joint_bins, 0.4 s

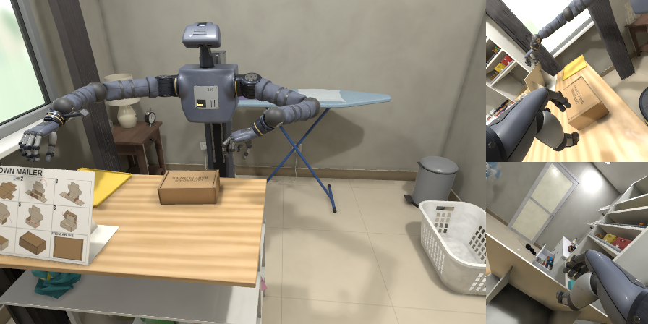R joints 96 55 -92 68 66 -31 29, 768 -417 292, 50 -1 -87, 87 -1 50, 36, tips 15 21 124, 21 72 125, 4 72 125, -12 73 121, -28 75 109. L joints 68 61 -62 97 123 -68 -57, 503 201 193, 2 -26 -97, -8 96 -26, 51, tips 15 -14 124, 23 -79 125, 6 -80 125, -10 -41 66, -22 -39 60. Torso joints 620. Base. Camera 1597 385 745, -87 -13 -47, -12 99 -3

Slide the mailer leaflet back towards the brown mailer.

113 116 129 111 111 140 144 96 128 128 128 128 128 128 128 128 128 128 128 128 128 128 128 128 128 128 129 128 128 128 135 128 128 128 128 128 128 128 128 128 128 128 128 128 128 128 128 128 128 128
